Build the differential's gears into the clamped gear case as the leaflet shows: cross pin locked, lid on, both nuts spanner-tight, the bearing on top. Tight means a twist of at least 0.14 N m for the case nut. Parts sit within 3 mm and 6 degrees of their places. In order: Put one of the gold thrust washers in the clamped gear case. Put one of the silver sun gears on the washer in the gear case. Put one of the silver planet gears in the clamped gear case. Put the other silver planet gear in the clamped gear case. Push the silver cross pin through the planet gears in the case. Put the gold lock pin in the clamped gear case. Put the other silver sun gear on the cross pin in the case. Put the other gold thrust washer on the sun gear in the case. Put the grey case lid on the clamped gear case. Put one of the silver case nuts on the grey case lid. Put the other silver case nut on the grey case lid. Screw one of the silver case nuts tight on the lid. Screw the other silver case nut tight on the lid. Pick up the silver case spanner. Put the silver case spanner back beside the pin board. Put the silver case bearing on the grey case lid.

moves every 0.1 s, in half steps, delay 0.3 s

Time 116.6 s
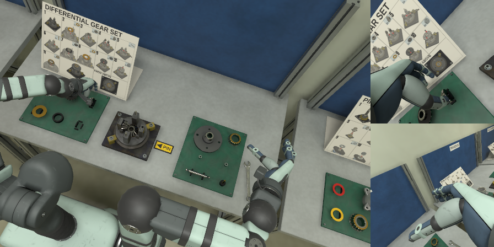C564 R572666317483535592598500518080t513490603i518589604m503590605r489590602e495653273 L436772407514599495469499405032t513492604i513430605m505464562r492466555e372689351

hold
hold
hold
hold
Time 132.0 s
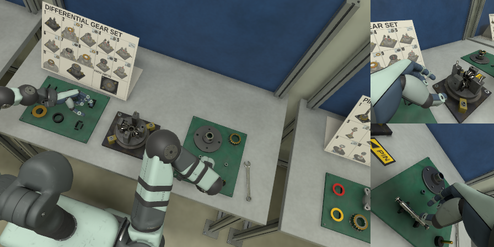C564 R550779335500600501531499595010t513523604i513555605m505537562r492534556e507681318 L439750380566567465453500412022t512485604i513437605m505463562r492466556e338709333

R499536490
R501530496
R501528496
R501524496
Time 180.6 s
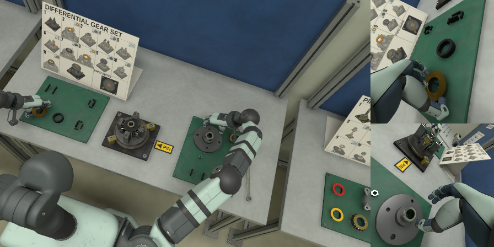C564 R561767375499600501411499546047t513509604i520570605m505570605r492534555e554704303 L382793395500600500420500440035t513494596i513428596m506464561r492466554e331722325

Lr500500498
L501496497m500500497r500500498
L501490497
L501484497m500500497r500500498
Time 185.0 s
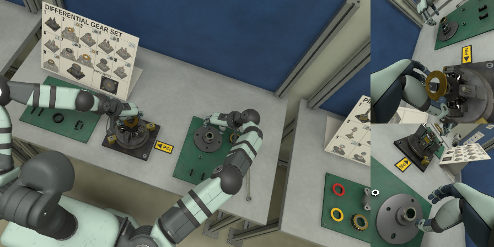C564 R561768375499600501411499546047t513509604i520570605m505570605r492534555e554704303 L479759375500600500411500454035t513493595i513428595m506463553r492464546e394682352

L497524497507500496500e503522514
L497528497
L497524499
L497516499
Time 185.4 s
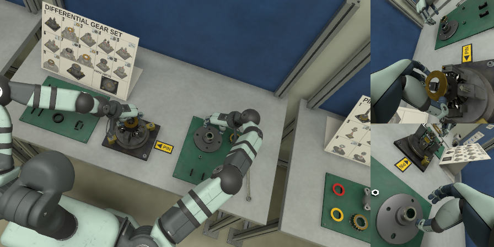C564 R561768375499600501411499546047t513509604i520570605m505570605r492534555e554704303 L479762374502600503411503454035t513493595i513428595m506463553r492464546e394684353

L497512499
L497510497
L497510499
L497510499
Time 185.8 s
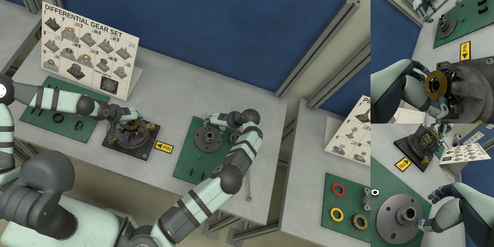C564 R561768375499600501411499546047t513509604i520570605m505570605r492534555e554704303 L479767374502600504411504455035t513493595i513428595m506463553r492464546e394686355

L497506499
hold
hold
L497500499t500494500i500506500
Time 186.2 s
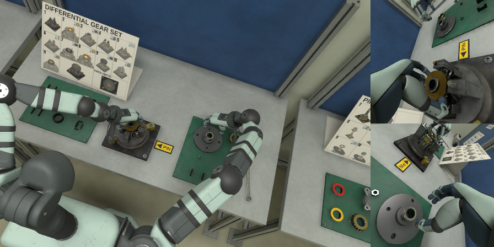C564 R561768375499600501411499546047t513509604i520570605m505570605r492534555e554704303 L479769374502600504411504454035t513493595i513428595m506463553r492464546e395687355

Lt500498500i500502500
L497498499t500500501i500500501
L497488499t500501501i500500501
L497478499t500501502i500499502
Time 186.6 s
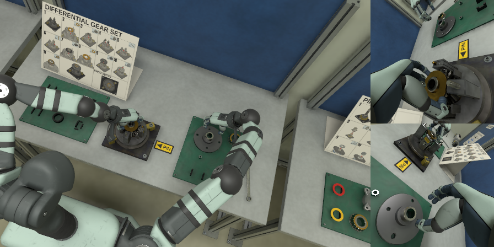C564 R561767375499600501411499546047t513509604i520570605m505570605r492534555e554704303 L479769374502600504411504454035t513493595i513428596m506463553r492464546e395687355

L497472499
L497470499
L497462499i500499500m500501504r500501504
L497456499t500501500m500501506
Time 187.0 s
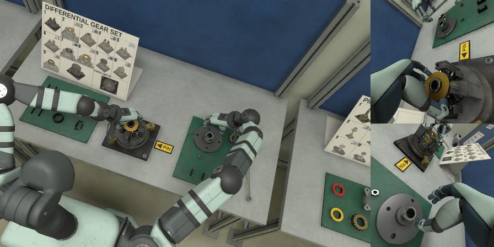C564 R561768375499600501411499546047t513509604i520570605m505570605r492534555e554704303 L479766374502600504411504455038t513495597i513427598m506463553r492464546e394685354

L497454499m500501507r500501504
L497458499t499501499i500499500m500500505r500501505
L497474499m500500504
Lr500501504
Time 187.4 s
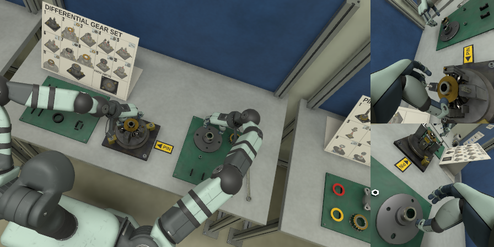C564 R561768375499600501411499546047t513509604i520570605m505570605r492534555e554704303 L479756374503600504411504455038t513496598i513426598m506464559r492465551e393681351

Lr500500502
hold
L497500497
hold
R497508497 L491498499497498499500
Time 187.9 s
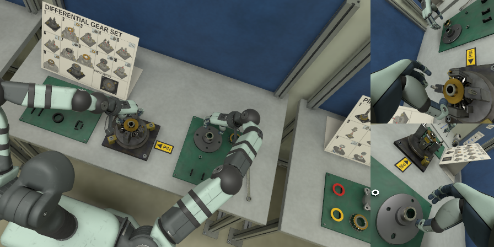C564 R561768375499600501411499546047t513509604i520570605m505570605r492534555e554704303 L479754375502600504411504454039t512496597i513425598m506464562r492466555e392680350

R495526497 L482496502494494494500
R495540497 L470492504488490489500
R495542497 L458490506482486485500
R495530497499500498500 L449488506479482482500e426532506
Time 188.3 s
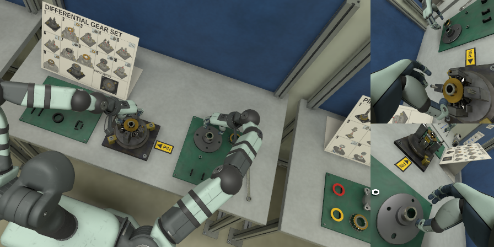C564 R561770375499600501411499546047t513509604i520570605m505570605r492534555e554705304 L478754374504600502412504453039t512496597i513425598m506464562r492466555e390680350

R495514497 L446488508479480480500
L446490508479480480500
R497498497 L447492507479482480500
L449494506479482480500
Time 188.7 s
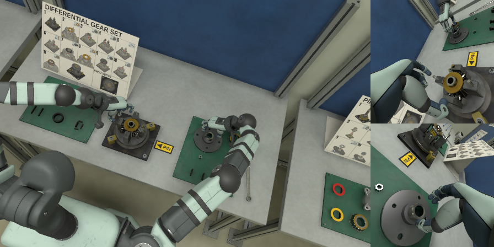C564 R561777375499600500411499546047t513509604i520570605m505570605r492534555e554709305 L467751376520597487421508440039t512496597i513425598m506464562r492466555e375686350

L447496507477482480500
L447498507477482480500
L447500505477480480500
L449500504479480480500
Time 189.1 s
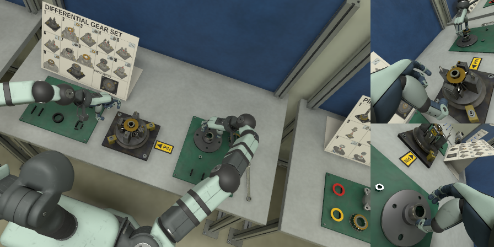C564 R561777375500600500411499546047t513509604i520570605m505570605r492534555e554709305 L459750377534591477429509430039t512496597i513425598m506464562r492466555e360693347

L449500506479482480500
L449502506479482480500
L449502504479482482500
L456502502482484483500
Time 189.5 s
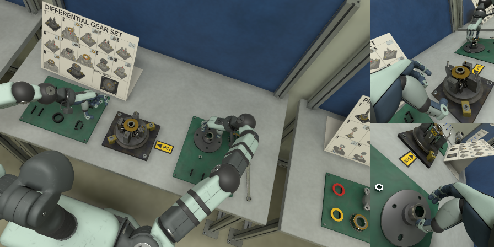C564 R561777375500600500411499546047t513509604i520570605m505570605r492534555e554709305 L448750378551580469441506419039t512496597i513425598m506464562r492466555e347703341

L467500502485488486500
L479500501491492490500
hold
hold
